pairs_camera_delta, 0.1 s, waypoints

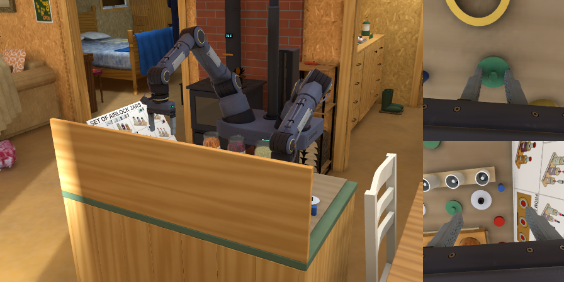R -198 -45 1787, 3 94 34, -85 -15 50, 94. L 241 216 1540, 3 94 35, -85 -16 50, 32. Base. Camera 783, -3 -94 -35

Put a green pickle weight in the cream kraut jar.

R: position x=-1 y=+0 z=+1 rotation rx=-0.2 ry=+0.1 rz=+0.3 | L: position x=+0 y=-1 z=-1 rotation rx=+0.1 ry=+0.0 rz=-0.2 grip=-32 | base forward=+1 left=+0 turn_left=+0.0
